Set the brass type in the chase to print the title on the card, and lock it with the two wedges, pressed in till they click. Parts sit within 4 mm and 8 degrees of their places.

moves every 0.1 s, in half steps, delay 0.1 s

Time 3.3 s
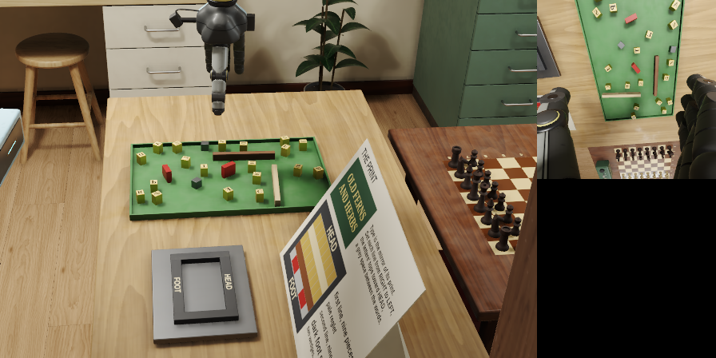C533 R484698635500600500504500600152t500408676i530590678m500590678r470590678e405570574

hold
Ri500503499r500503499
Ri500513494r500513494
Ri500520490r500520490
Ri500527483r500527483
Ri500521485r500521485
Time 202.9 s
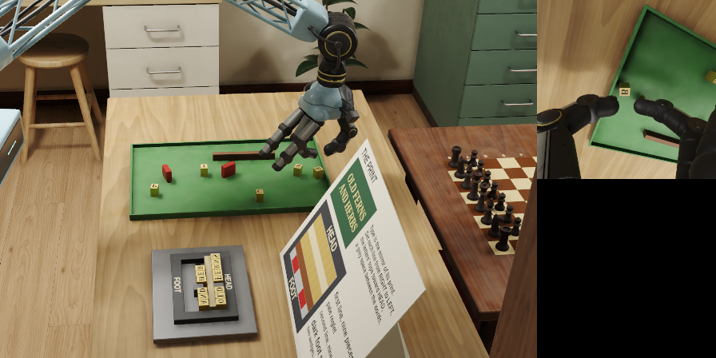C533 R538744643494600497411493454018t500478658i530625657m500519660r470625657e436629641

R500498497
hold
R501498498
hold
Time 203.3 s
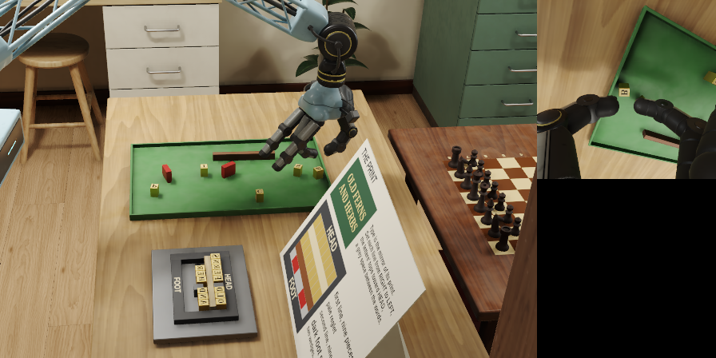C533 R538744643494600497412493454018t500478658i530625657m500519660r470625657e436629641

hold
R499510502
R496522505
R495532506
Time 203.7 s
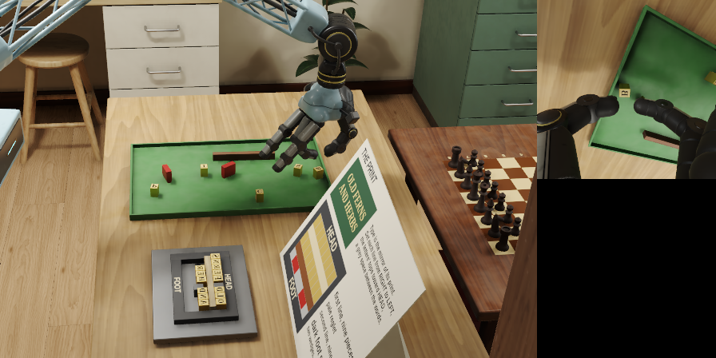C533 R538745643494600497412493454018t500478658i530625657m500519660r470625657e436630641

R496534505500498500500
R496532502
R499528502
R500518500
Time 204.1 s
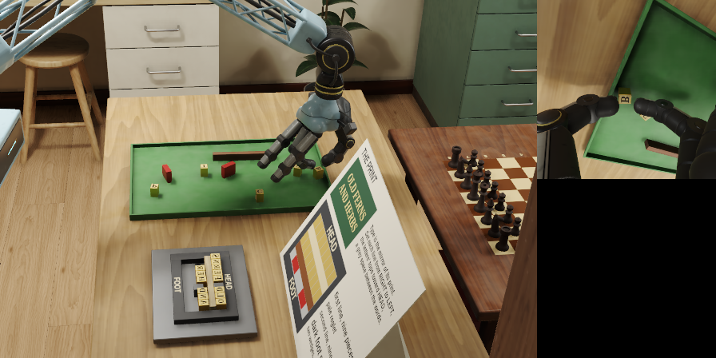C533 R537752644494600496412493453018t500478658i530625657m500519660r470625657e437633642

R500510500
hold
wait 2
Rt500503500m500497500
Rt500505500m500495500
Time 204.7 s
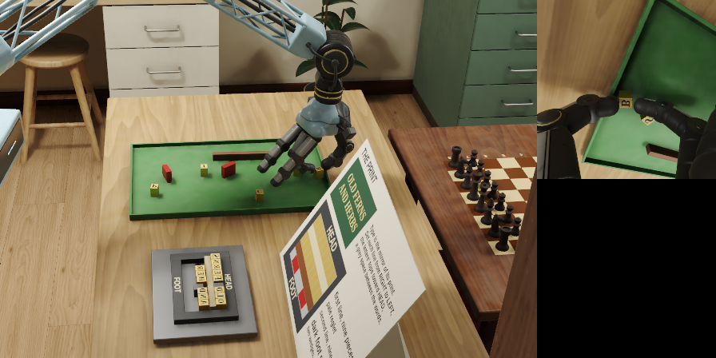C533 R537755644494600496412493453017t500478658i530625657m500519660r470625657e437634642

Rm500495500
Rt500501500m500495500
Rt500500499m500498498r500499501
Rt500501498i500497503m500495497r500496504
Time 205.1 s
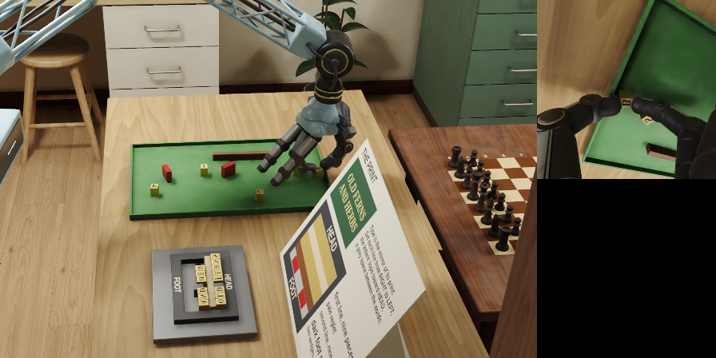C533 R537754644494600496412493453011t500481658i530625657m500516661r470625657e437634642

R500500500i500494505m500496497r500493506
R500498500t500503499i500493506m500496499
R500492500i500494505r500495504
R500488500t500504499i500493506m500495498r500497502
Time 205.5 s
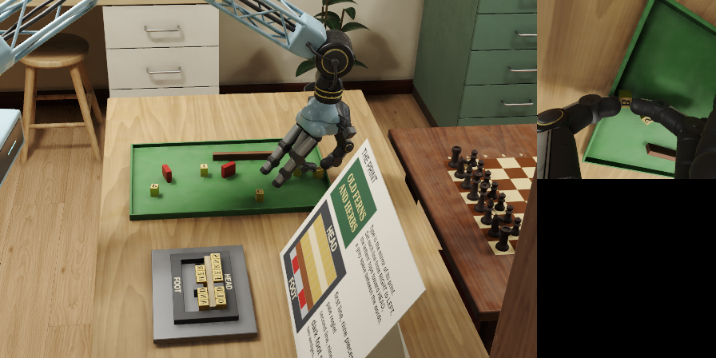C533 R537754644494600496412493453010t500481657i530619662m500515660r470616665e437634642

R501476498t500505498i500493505m500493497r500497502
R501462498r500498502
R498450496500498500500i500497502m500492496r500499501
R492448491500492500500t500505498i500500499
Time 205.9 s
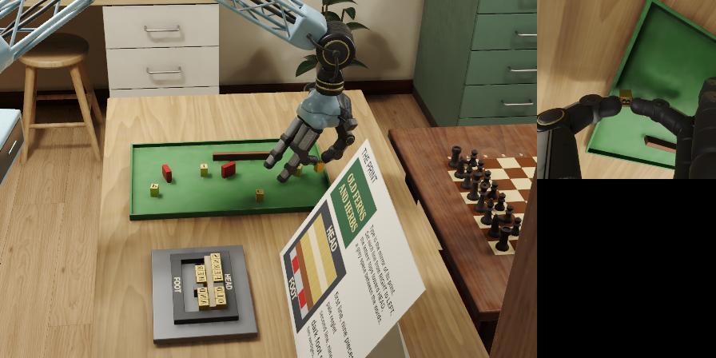C533 R537748644494600497412493453010t500481658i530607671m500515660r470610669e436631642

R479458475500478500500i500502499r500499501e479458493
R460472454500456500500e472446490
R444484439499438502500
R432492428499428502500
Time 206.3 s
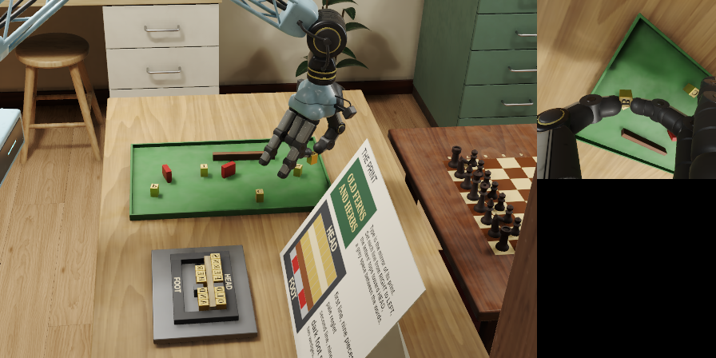C533 R532740637495600496425494434010t500481658i530607671m500515660r470608670e432622640

R425498425499424502500
R419498423499422502500
R416498423499420502500
R413498423499418502500
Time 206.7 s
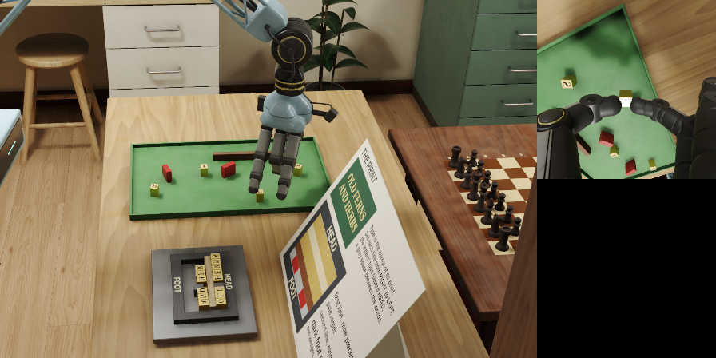C533 R516740621499600494473493404010t500481658i530607671m500515660r470607671e424604631

R411498422499416502500
R413498420499416502500
R417498419499416502500
R424500416499418502500
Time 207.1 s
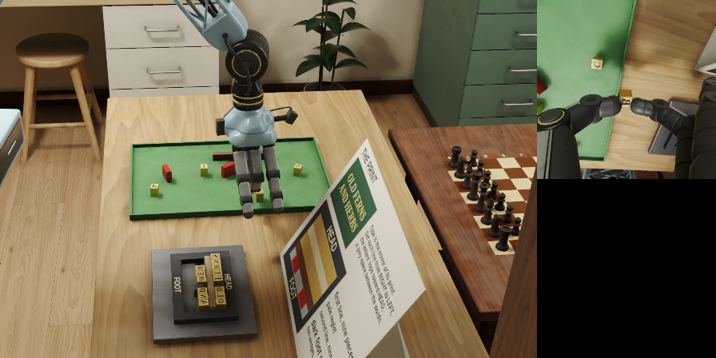C533 R497740604503600494535493406010t500481658i530607671m500515660r470607671e417588614

R431500417499422502500
R444498420499428502500
R453498425500434503500
R462500427500440503500
